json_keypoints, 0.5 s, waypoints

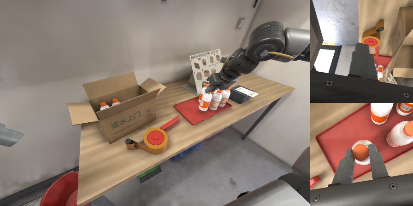R 520 -456 169, 49 -6 -87, -13 -99 -1, 25. L 319 191 300, -1 -50 -87, 100 -1 -1, 0. Base. Head -17 38. Camera 133 -27 467, 76 -23 -61, -30 -96 0
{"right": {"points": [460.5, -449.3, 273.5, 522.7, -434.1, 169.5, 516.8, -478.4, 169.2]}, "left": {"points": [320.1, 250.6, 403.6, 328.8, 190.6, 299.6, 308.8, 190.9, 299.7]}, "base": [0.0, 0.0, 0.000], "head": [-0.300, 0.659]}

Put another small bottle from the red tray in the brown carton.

{"right": {"points": [550.6, -349.1, 387.1, 608.5, -329.6, 283.3, 611.6, -349.3, 283.3]}, "left": {"points": [319.9, 251.9, 403.4, 328.6, 191.8, 299.4, 308.6, 192.0, 299.5]}}
